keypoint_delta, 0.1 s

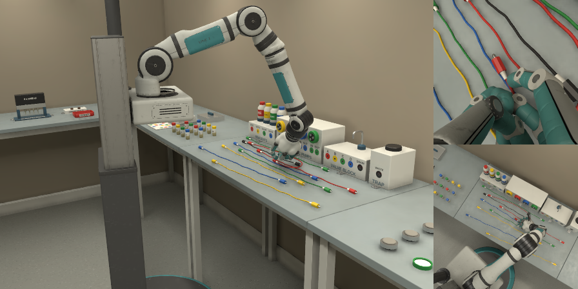R 251 542 1693, -21 76 61, 26 64 -72, 21, tips 0 31 92, 15 -5 147, -4 -10 127, 7 -12 110, -16 -5 147. Base. Camera 578, -1 27 96, 100 3 0

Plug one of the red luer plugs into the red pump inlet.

R493515510500497503502503496t500497506i500500500m494497494r503498493l500500500
